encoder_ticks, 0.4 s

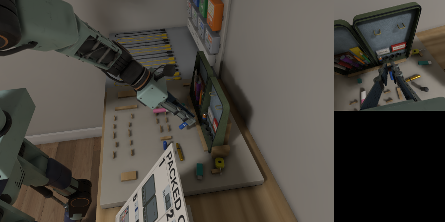R joints 42 54 63 129 53 -55 109, 573 36 100, 66 -11 -74, -7 -99 8, 13. Torso joints 408. Base. Camera 449 -481 618, 8 73 -68, 99 -15 -4
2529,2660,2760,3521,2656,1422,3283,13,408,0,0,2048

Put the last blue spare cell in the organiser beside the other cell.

2518,2802,2653,3606,2172,1153,3511,9,408,0,0,2048
